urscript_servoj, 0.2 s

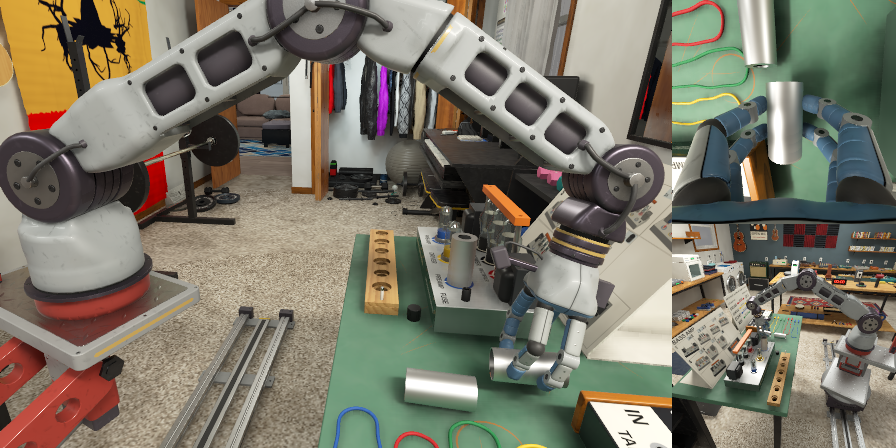R joints 72 57 67 -10 71 -82, 458 -629 51, -23 18 -95, 95 27 -18, 34, tips 19 -24 146, 18 26 146, -18 26 146, -18 -24 145. Torso joints 385. Camera -29 -609 391, 83 44 -34, 47 -88 1
servoj([1.2485, 0.9870, 1.1683, -0.1733, 1.2452, -1.4286])
rq_move(186)
set_thumb([0.019, -0.024, 0.146])
set_index([0.018, 0.026, 0.146])
set_middle([-0.018, 0.026, 0.146])
set_ring([-0.018, -0.024, 0.145])
set_torso([0.385])

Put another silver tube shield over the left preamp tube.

servoj([1.2103, 0.8375, 1.3687, -0.1944, 1.0763, -1.3415])
rq_move(216)
set_thumb([0.018, 0.000, 0.136])
set_index([0.018, -0.009, 0.130])
set_middle([-0.018, -0.009, 0.130])
set_ring([-0.018, 0.008, 0.131])
